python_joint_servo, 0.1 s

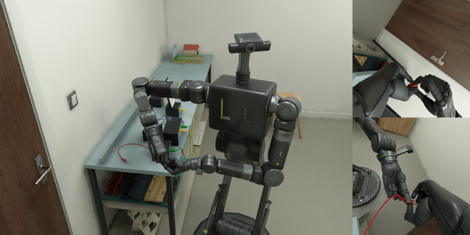R joints 80 83 -88 129 92 -58 -15, 314 -277 194, -10 -12 -99, 52 84 -16, 9, tips 18 30 106, 18 64 108, 6 43 74, -10 40 66, -21 39 60. L joints 12 -1 -61 99 26 -22 149, 304 -270 197, 15 -86 48, -38 40 83, 0, tips 14 -36 124, 16 -58 126, 7 -45 63, -10 -43 56, -22 -42 50. Torso joints 364. Base. Camera 1290 435 1078, -75 -47 -47, -51 86 -5
right.servo_j([1.389, 1.457, -1.530, 2.243, 1.612, -1.007, -0.270])
right.gripper.move(0.009)
right.move_thumb(0.018, 0.030, 0.106)
right.move_index(0.018, 0.064, 0.108)
right.move_middle(0.006, 0.043, 0.074)
right.move_ring(-0.010, 0.040, 0.066)
right.move_little(-0.021, 0.039, 0.060)
left.servo_j([0.204, -0.012, -1.068, 1.732, 0.451, -0.392, 2.596])
left.gripper.move(0.000)
left.move_thumb(0.014, -0.036, 0.124)
left.move_index(0.016, -0.058, 0.126)
left.move_middle(0.007, -0.045, 0.063)
left.move_ring(-0.010, -0.043, 0.056)
left.move_little(-0.022, -0.042, 0.050)
torso.move(0.364)
base.move(0.000, 0.000, 0.000)

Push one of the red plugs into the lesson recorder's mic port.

right.servo_j([1.404, 1.455, -1.513, 2.246, 1.629, -1.030, -0.262])
right.gripper.move(0.012)
right.move_thumb(0.018, 0.028, 0.106)
right.move_index(0.018, 0.066, 0.108)
right.move_middle(0.006, 0.043, 0.073)
right.move_ring(-0.010, 0.040, 0.067)
right.move_little(-0.021, 0.039, 0.059)
left.move_thumb(0.019, -0.064, 0.112)
left.move_index(0.022, -0.028, 0.111)
left.move_ring(-0.011, -0.043, 0.056)
